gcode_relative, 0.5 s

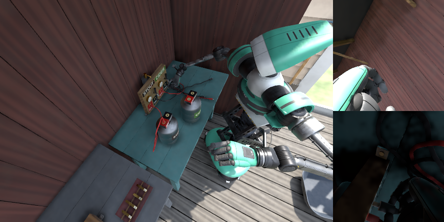R 490 -517 836, 88 47 4, 1 8 -100, 3, tips 16 36 105, 18 62 107, 6 45 63, -10 44 56, -22 42 51. L 496 337 1339, 78 -27 -57, -53 19 -82, 14, tips 17 -27 106, 17 -68 107, 7 -44 74, -10 -40 66, -22 -39 59. Base. Camera 634 512 1898, -5 -58 -81, -96 24 -11

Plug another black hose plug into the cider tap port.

T1 G91 G1 X0.4 Y0.3 Z0.4 A0.0 B0.0 C0.0 S0.6
T1 M100 (thumb) 1.9 11.9 -7.8
T1 M100 (index) 3.0 -10.6 -7.5
T2 G91 G1 X0.0 Y0.0 Z0.0 A0.0 B0.0 C0.0 S14.0
M100 (base) -0.2 0.2 0.0
